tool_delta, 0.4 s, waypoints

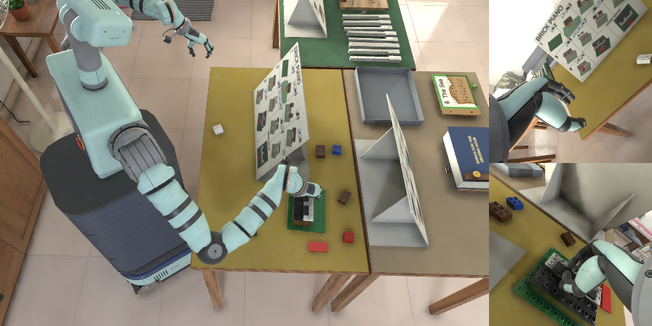R 212 1167 580, -4 98 20, 99 6 -11, 1, tips 15 28 91, 15 47 92, 6 36 63. L -165 1055 1113, 0 100 0, -100 0 5, 39, tips 12 -13 104, 18 -65 105, 3 -65 105. Base. Camera 2014, 0 86 52, 100 0 0

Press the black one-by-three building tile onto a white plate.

R498500509500500500499t500505500i501496500m500500500 L500500500500500500501t500500500i500499500m500499500 B500500500
